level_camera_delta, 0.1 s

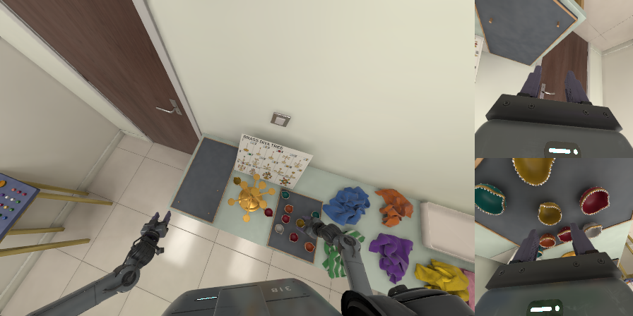R 375 990 -21, -24 95 19, -62 0 -78, 62. L -370 839 20, -6 74 67, -100 0 -10, 47. Base. Head -6 69. Camera 1079, 0 93 36, 100 0 0

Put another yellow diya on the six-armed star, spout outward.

R507504497500501500500 L500500500 B500500500 E501500
